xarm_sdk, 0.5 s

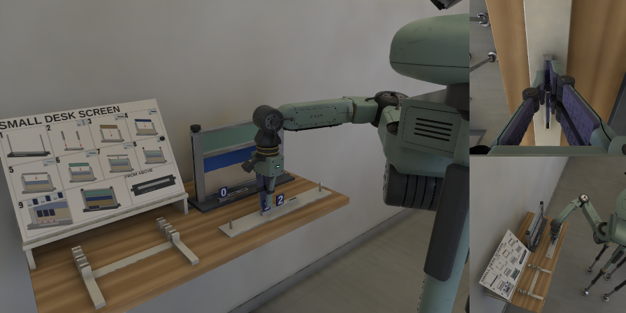R 607 53 851, 0 0 -100, 100 0 0, 4. Base. Camera -51 633 1310, 77 -54 -34, -59 -81 -3
arm.set_servo_cartesian([606.7, 52.5, 851.4, -179.9, -0.1, 89.8])
arm.set_gripper_position(29)
base.move(0.0, 0.0, 0.0)

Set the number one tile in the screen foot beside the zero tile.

arm.set_servo_cartesian([611.3, 53.5, 890.3, -180.0, -0.2, 89.8])
arm.set_gripper_position(0)
base.move(0.1, 0.1, 0.0)
